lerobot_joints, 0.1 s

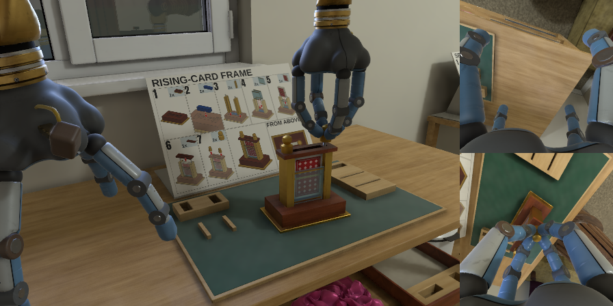R joints 66 58 -101 104 56 -88 -115, 601 -319 935, 0 0 -100, -92 40 0, 11, tips 0 -14 178, 16 1 178, 1 16 179, -16 1 178. L joints 62 36 -98 111 40 -97 13, 546 143 906, 1 -10 -100, -83 56 -7, 195, tips 0 110 179, 110 0 179, 0 -110 179, -110 0 179. Torso joints 522. Base. Camera 154 155 1127, 81 -47 -35, -52 -85 -5
{"right_j1.pos": 66.3, "right_j2.pos": 57.9, "right_j3.pos": -101.4, "right_j4.pos": 104.4, "right_j5.pos": 55.8, "right_j6.pos": -88.3, "right_j7.pos": -114.5, "right_grip.pos": 6, "right_thumb_x.pos": 0.0, "right_thumb_y.pos": -14.2, "right_thumb_z.pos": 178.0, "right_index_x.pos": 15.9, "right_index_y.pos": 0.8, "right_index_z.pos": 178.3, "right_middle_x.pos": 0.7, "right_middle_y.pos": 16.3, "right_middle_z.pos": 179.0, "right_ring_x.pos": -15.8, "right_ring_y.pos": 1.1, "right_ring_z.pos": 178.2, "left_j1.pos": 62.2, "left_j2.pos": 36.0, "left_j3.pos": -97.7, "left_j4.pos": 110.6, "left_j5.pos": 39.8, "left_j6.pos": -97.4, "left_j7.pos": 12.7, "left_grip.pos": 100, "left_thumb_x.pos": 0.0, "left_thumb_y.pos": 109.8, "left_thumb_z.pos": 178.8, "left_index_x.pos": 109.8, "left_index_y.pos": 0.0, "left_index_z.pos": 178.8, "left_middle_x.pos": 0.0, "left_middle_y.pos": -109.8, "left_middle_z.pos": 178.8, "left_ring_x.pos": -109.8, "left_ring_y.pos": 0.0, "left_ring_z.pos": 178.8, "t1.pos": 521.6, "forward.pos": 0.0, "left.pos": 0.0, "turn_left.pos": 0.0}

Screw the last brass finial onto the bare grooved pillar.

{"right_j1.pos": 66.1, "right_j2.pos": 57.8, "right_j3.pos": -101.6, "right_j4.pos": 104.3, "right_j5.pos": 55.7, "right_j6.pos": -88.1, "right_j7.pos": -114.9, "right_grip.pos": 0, "right_thumb_x.pos": 1.0, "right_thumb_y.pos": -5.7, "right_thumb_z.pos": 173.3, "right_index_x.pos": 6.9, "right_index_y.pos": 0.8, "right_index_z.pos": 173.3, "right_middle_x.pos": 0.3, "right_middle_y.pos": 2.6, "right_middle_z.pos": 171.3, "right_ring_x.pos": -7.1, "right_ring_y.pos": 0.9, "right_ring_z.pos": 174.8, "left_j1.pos": 62.2, "left_j2.pos": 36.0, "left_j3.pos": -97.6, "left_j4.pos": 110.7, "left_j5.pos": 39.9, "left_j6.pos": -97.4, "left_j7.pos": 12.7, "left_grip.pos": 100, "left_thumb_x.pos": 0.0, "left_thumb_y.pos": 109.8, "left_thumb_z.pos": 178.8, "left_index_x.pos": 109.8, "left_index_y.pos": 0.0, "left_index_z.pos": 178.8, "left_middle_x.pos": 0.0, "left_middle_y.pos": -109.8, "left_middle_z.pos": 178.8, "left_ring_x.pos": -109.8, "left_ring_y.pos": 0.0, "left_ring_z.pos": 178.8, "t1.pos": 521.1, "forward.pos": 0.0, "left.pos": 0.0, "turn_left.pos": 0.0}
